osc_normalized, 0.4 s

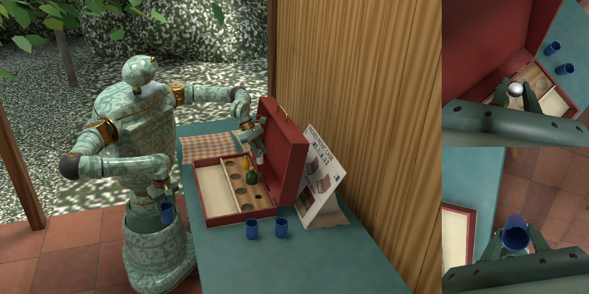R 450 -264 177, 1 0 -100, -25 -97 0, 51. L 593 193 233, 50 -3 -86, -6 -100 -1, 29. Base. Camera 1369 -1046 1155, -54 67 -52, 80 60 -6

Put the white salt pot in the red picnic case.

[0.000, 0.000, 0.000, 0.000, 0.000, 0.000, 0.25, 0.131, -0.249, -0.516, 0.001, 0.001, 0.137, 0.65, 0.000, 0.000, 0.000]
